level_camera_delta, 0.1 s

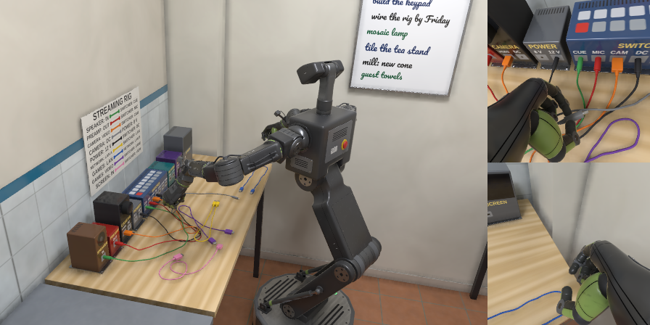R 151 869 2162, -40 88 -26, -51 2 86, 11, tips 17 29 106, 17 65 108, 6 44 74, -10 41 66, -21 39 59. L -259 954 1604, 15 93 35, 90 -27 34, 1, tips 19 -34 106, 20 -55 108, 7 -45 62, -10 -43 55, -22 -42 51. Base. Camera 1826, 2 42 91, 100 -4 0

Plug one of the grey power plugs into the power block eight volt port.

R500500500500500500501t500500500i500500500m500500500r500500500l499500500 L490502485501481498499t501493496i500508495m500500500r500500500l500500500 B500500500
